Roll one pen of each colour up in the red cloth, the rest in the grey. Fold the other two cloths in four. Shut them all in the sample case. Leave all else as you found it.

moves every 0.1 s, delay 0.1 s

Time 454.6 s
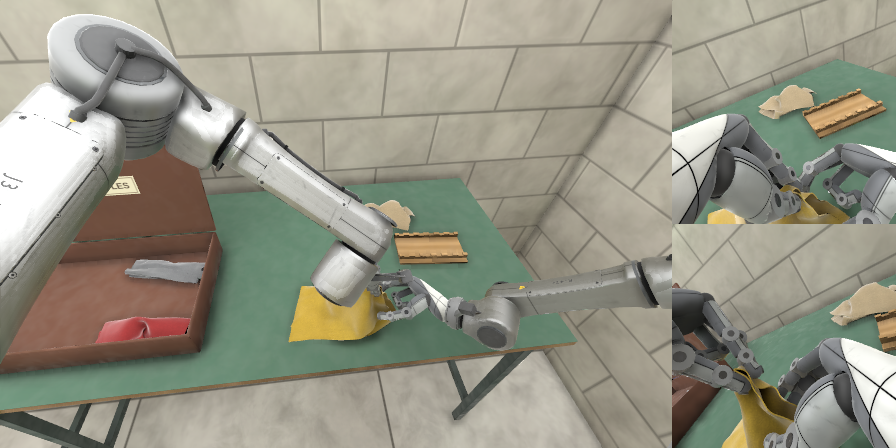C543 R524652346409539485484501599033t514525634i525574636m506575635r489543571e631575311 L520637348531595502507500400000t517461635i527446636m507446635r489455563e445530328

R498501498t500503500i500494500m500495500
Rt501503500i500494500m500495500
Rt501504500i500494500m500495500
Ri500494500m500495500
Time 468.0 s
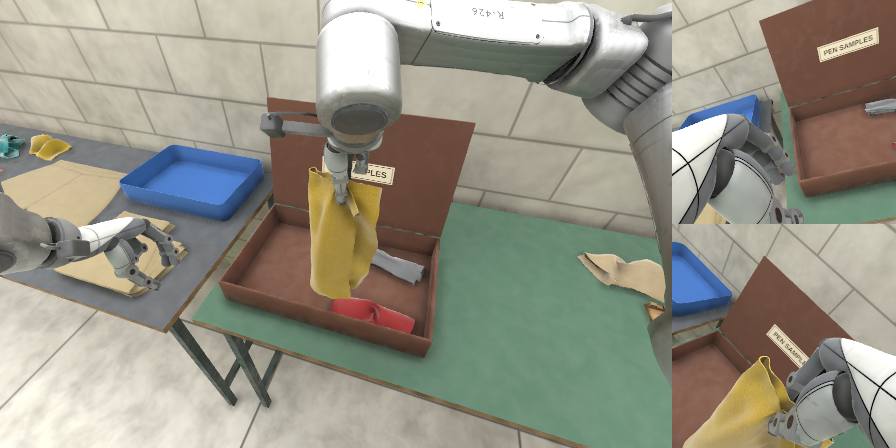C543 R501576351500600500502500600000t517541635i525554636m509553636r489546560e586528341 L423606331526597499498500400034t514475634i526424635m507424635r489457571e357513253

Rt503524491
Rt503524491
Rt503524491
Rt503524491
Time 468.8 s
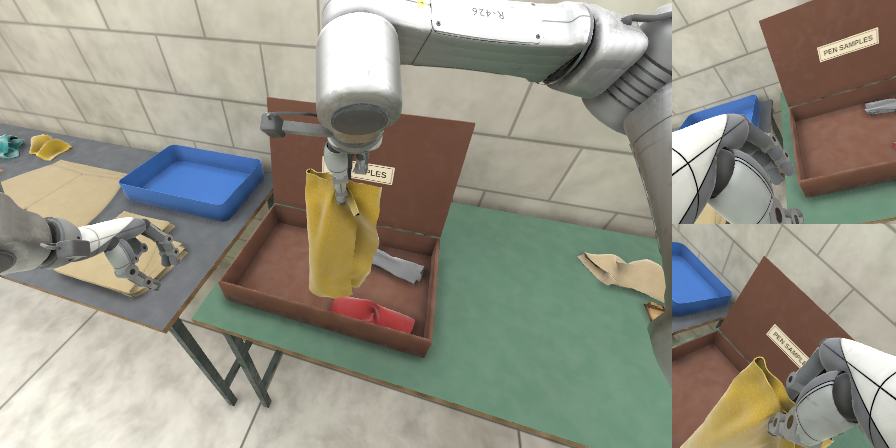C543 R501576351500600500502500600000t517541635i525554636m509553636r489546560e586528341 L423606331526597499498500400034t514475634i526424635m507424635r489457571e357513253

Rt503524491
Rt503524491
Rt503524491
Rt503524491
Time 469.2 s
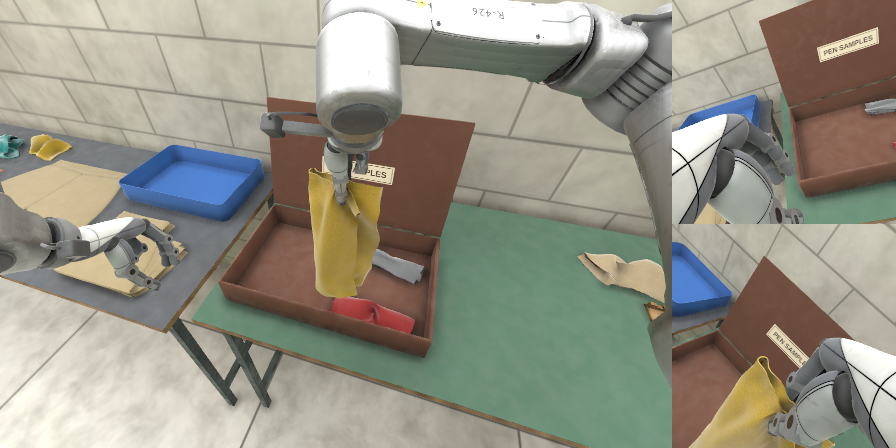C543 R501576351500600500502500600000t517541635i525554636m509553636r489546560e586528341 L423606331526597499498500400034t514475634i526424635m507424635r489457571e357513253

Rt503524491
Rt503524491
Rt503524491
Rt503524491
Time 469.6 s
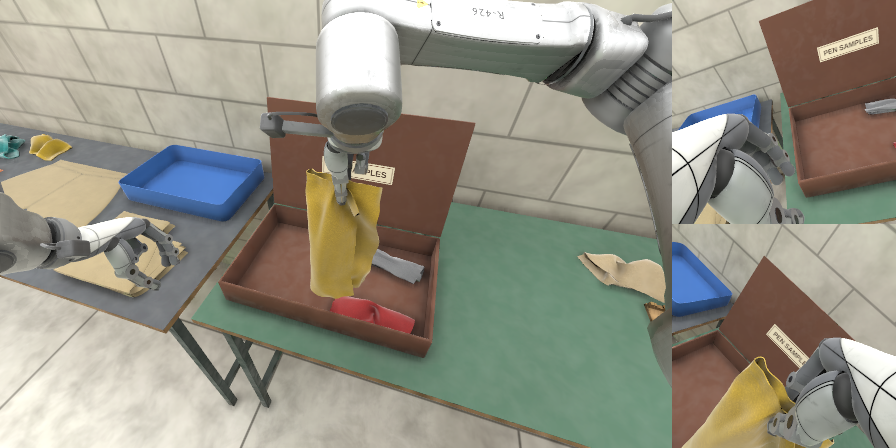C543 R501576351500600500502500600000t517541635i525554636m509553636r489546560e586528341 L423606331526597499498500400034t514475634i526424635m507424635r489457571e357513253

Rt503524491
Rt503524491
Rt503524491
Rt503524491
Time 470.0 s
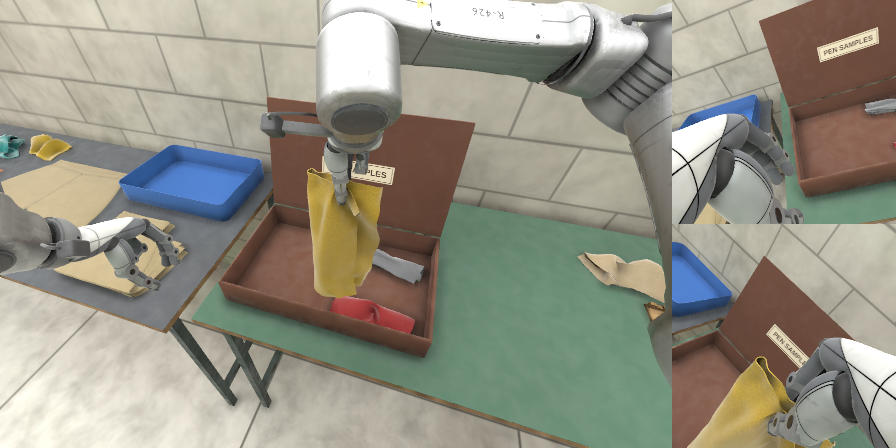C543 R501576351500600500502500600000t517541635i525554636m509553636r489546560e586528341 L423606331526597499498500400034t514475634i526424635m507424635r489457571e357513253

Rt503524491
Rt503524491
Rt503524491
Rt503524491
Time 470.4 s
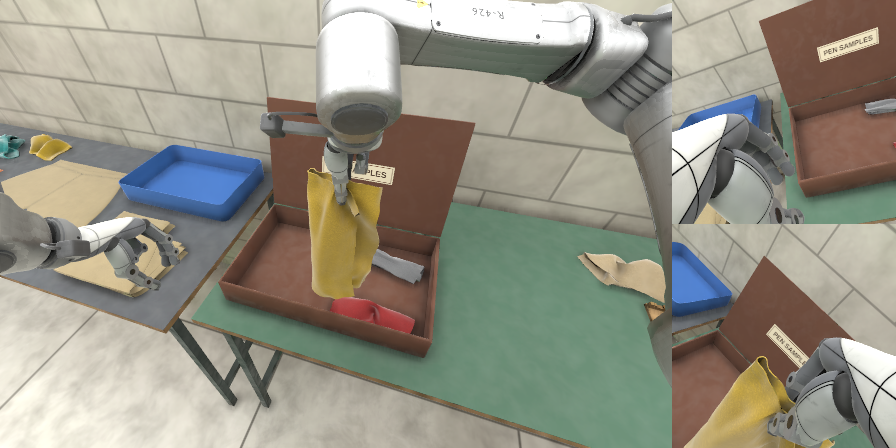C543 R501576351500600500502500600000t517541635i525554636m509553636r489546560e586528341 L423606331526597499498500400034t514475634i526424635m507424635r489457571e357513253

Rt503524491
Rt503524491
Rt503524491
Rt503524491
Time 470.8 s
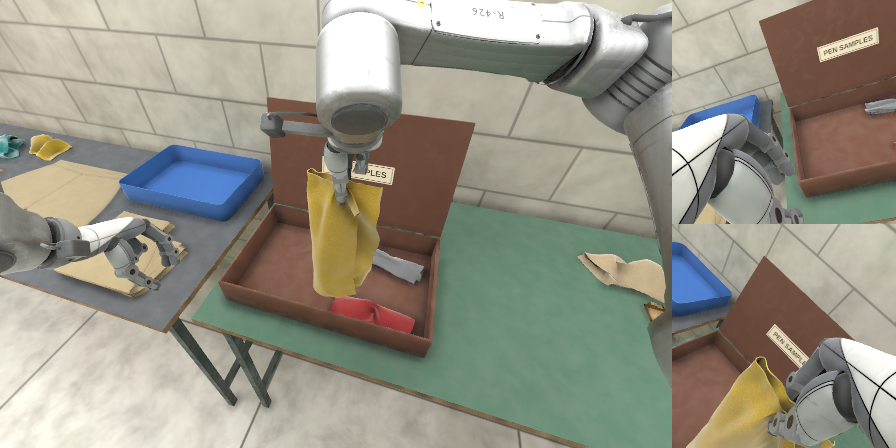C543 R501576351500600500502500600000t517541635i525554636m509553636r489546560e586528341 L423606331526597499498500400034t514475634i526424635m507424635r489457571e357513253

Rt503524491
Rt503524491
Rt503524491
R500500501t503524491
R496501506500501500500t503524491e496491499
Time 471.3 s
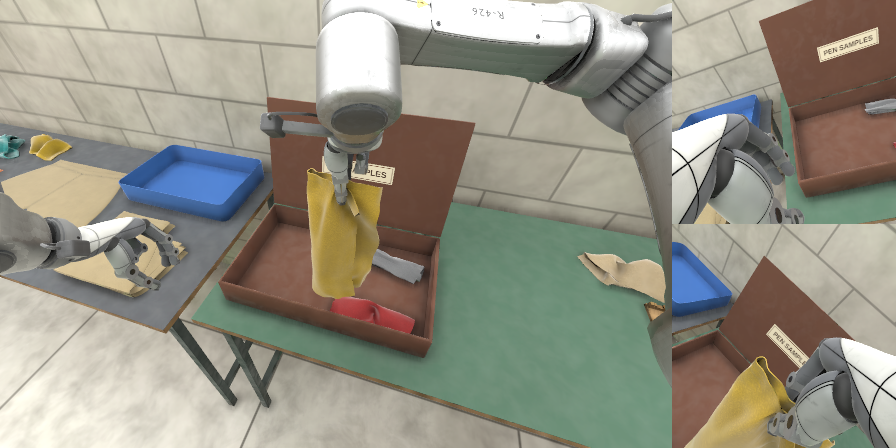C543 R501576351500600500502500600000t517541635i525554636m509553636r489546560e586528341 L423606331526597499498500400034t514475634i526424635m507424635r489457571e357513253

R492501512500502500500t503524491e491487499
R488501517500503500500t503524491e488493502
R486501521500503500500t503524491
R485501522501503500500t503524491
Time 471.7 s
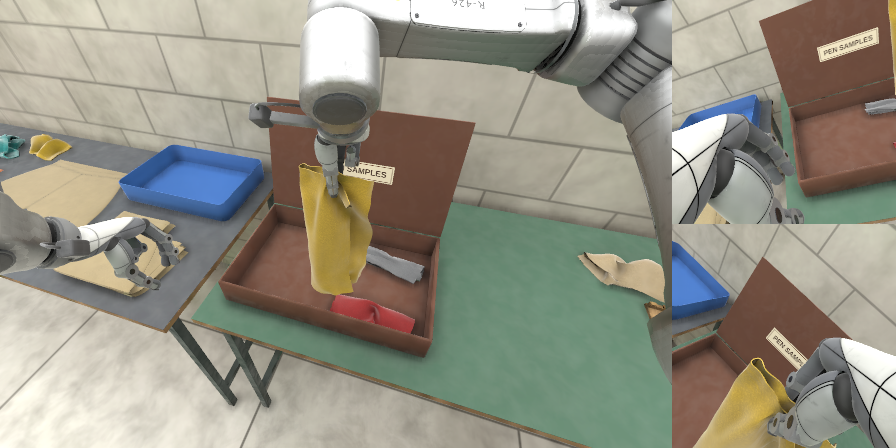C543 R497576357501600499506501600000t517541635i525554636m509553636r489546560e583524341 L423606331526597499498500400034t514475634i526424635m507424635r489457571e357513253

R486501522501503501500t503524491
R485501522501503501500t503524491
R485501522501504501500t503524491
R485501522501504500500t503524491
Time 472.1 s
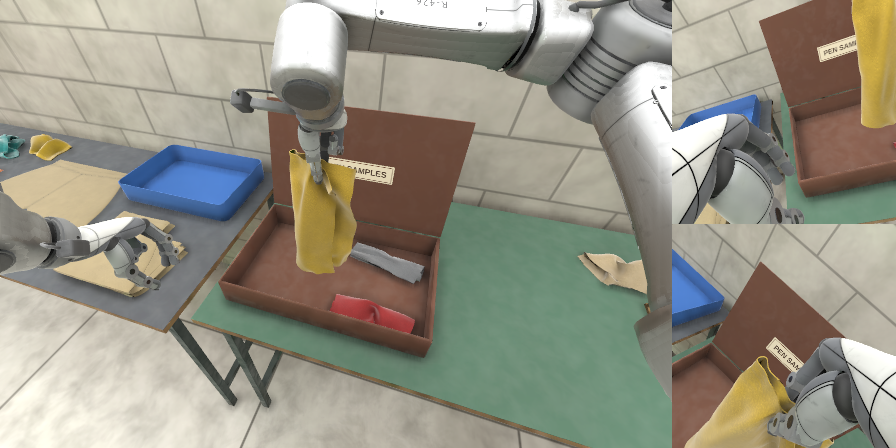C543 R490576367500600500510500599000t517541635i525554636m509553636r489546560e575525343 L423606331526597499498500400034t514475634i526424635m507424635r489457571e357513253

R486502522500503500500t503524491
R486503522501503500500t503524491
R487504523501503501500t503524491
R489507523501503501500t503524491
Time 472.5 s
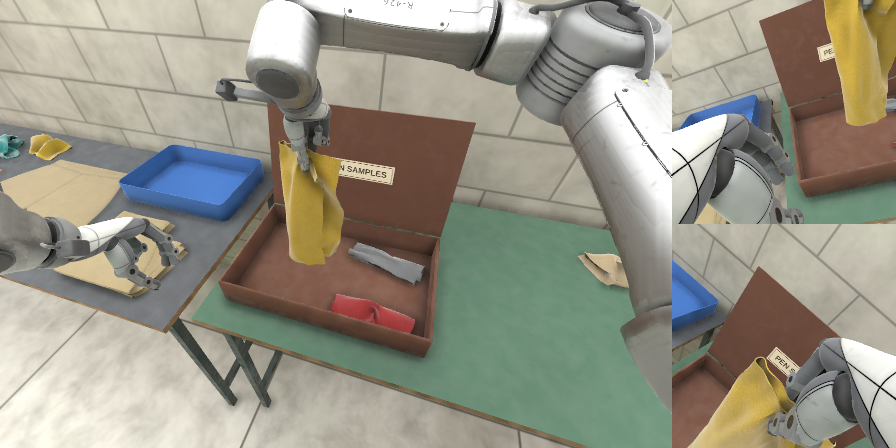C543 R483577376501600499515500599000t517541635i525554636m509553636r489546560e567526344 L423606331526597499498500400034t514475634i526424635m507424635r489457571e357513253

R491510522501503501500t503524491
R492512522501503500500t503524491
R492513522501502500500t503524491
R493514522501502500500t503524491
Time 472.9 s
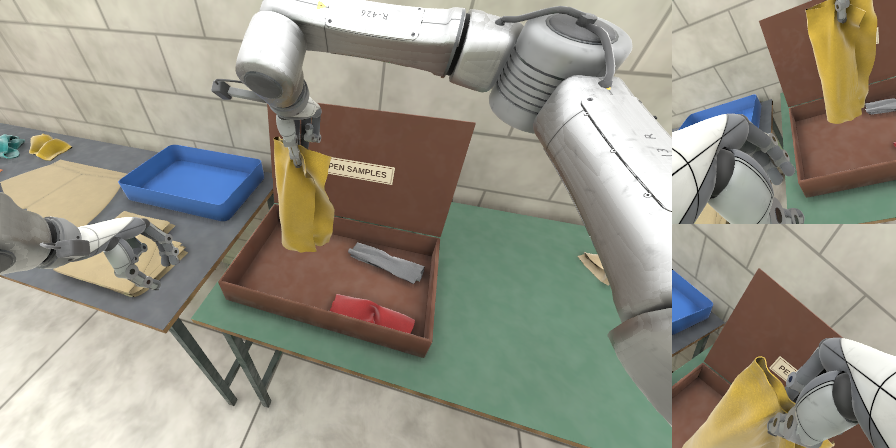C543 R478582387500600499520500598000t517541635i525554636m509553636r489546560e560529345 L423606331526597499498500400034t514475634i526424635m507424635r489457571e357513253

R494514522501502501500t503524491
R494514522501503501500t503524491
R494514522t503524491
R493514521501502500500t503524491
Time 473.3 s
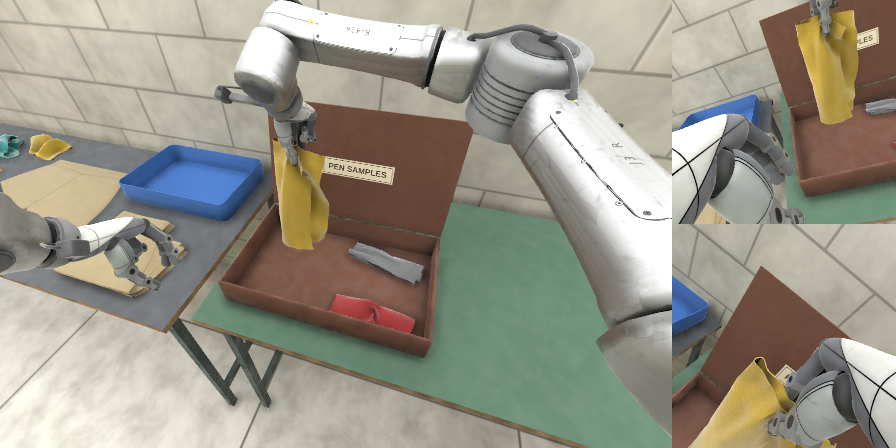C543 R475587396500600500523500597000t517541635i525554636m509553636r489546560e554533346 L423606331526597499498500400034t514475634i526424635m507424635r489457571e357513253

R493515520501503500500t503524491
R494519517t503524491
R496523513501502501500t503524491
R498526507t503524491
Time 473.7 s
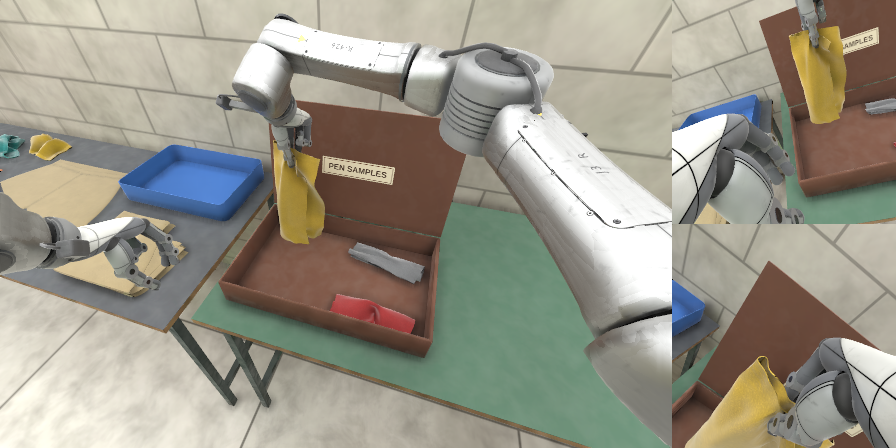C543 R472595405500600500526500597000t517541635i525554636m509553636r489546560e546538346 L423606331526597499498500400034t514475634i526424635m507424635r489457571e357513253

R500527500t503524491
R499526493t503524491
R497525487t503524491
R495521482t503524491
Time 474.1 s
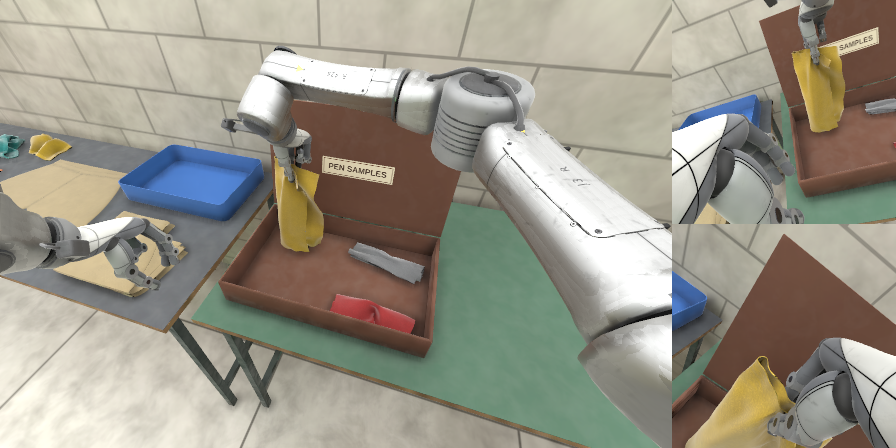C543 R470606404500600500527500596000t517541635i525554636m509553636r489546560e544544346 L423606331526597499498500400034t514475634i526424635m507424635r489457571e357513253

R495518478t503524491e500511501
R495515477t503524491e500512501
R494515477t503524491e498510500
R494516477t503524491
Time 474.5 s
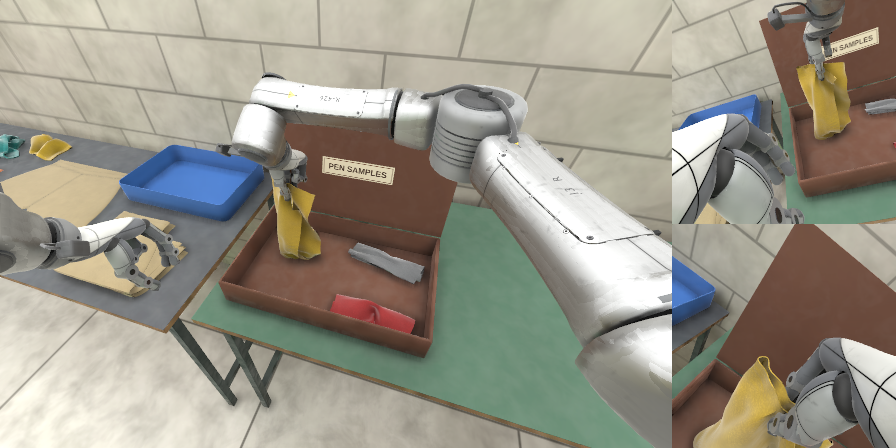C543 R468613396500600501527499596000t517541635i525554636m509553636r489546560e545548346 L423606331526596499498500400034t514475634i526424635m507424635r489457571e357513253

R494516477t503524491
R494515477t503524491
R494516477t503524491
R494517477t503524491
